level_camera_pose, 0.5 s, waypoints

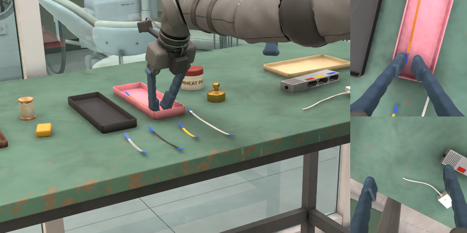R 218 284 1288, 0 100 0, 34 0 94, 124. L -48 406 1241, -21 92 32, 84 0 55, 13. Camera 429, -1 33 94, 100 4 0
R554571572500600500534500594124 L488601560479592532584500555013

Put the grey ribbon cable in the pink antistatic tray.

L487592551482594528584500553013
